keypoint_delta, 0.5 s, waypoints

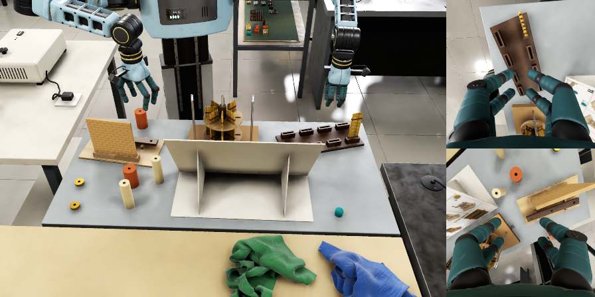R -258 692 1026, 0 100 0, -84 0 54, 59, tips 19 -38 131, 19 38 131, -19 38 131, -19 -38 131. L 354 776 1135, -1 100 2, -11 2 -99, 19, tips 18 18 131, 19 -18 131, -19 -17 130, -19 17 131. Base. Camera 1754, -1 65 76, 100 1 0

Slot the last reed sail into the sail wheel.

R500500500504500497496500502t500499500i500500500m500501500r500500500 L568520486519500492490501500t500500500i500500500m500501500r500500500 B500499501
